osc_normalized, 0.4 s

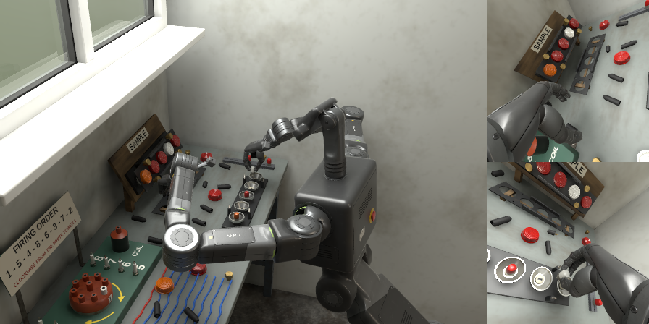R 454 -277 100, 4 -1 -100, 100 0 4, 9, tips 15 34 123, 24 59 125, 5 57 125, -10 43 56, -22 42 51. L 540 121 155, 0 0 -100, -87 50 0, 74, tips 15 -2 124, 24 -91 125, 6 -91 125, -10 -40 66, -21 -39 60. Base. Camera -294 1261 1132, 39 -77 -51, -88 -47 2

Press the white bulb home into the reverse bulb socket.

[-0.055, 0.155, -0.127, 0.010, -0.001, 0.313, 1.00, 0.000, 0.014, -0.007, -0.005, -0.014, -0.002, 0.000, -0.007, -0.006, 0.000, 0.000, 0.000, 0.000, 0.000, 0.000, 0.000, 0.000, 0.000, 0.000, 0.000, 0.000, -0.55, 0.000, 0.000, 0.000, 0.000, 0.000, 0.000, 0.000, 0.000, 0.000, 0.000, 0.000, 0.000, 0.000, 0.000, 0.000, 0.000, 0.000, 0.000]
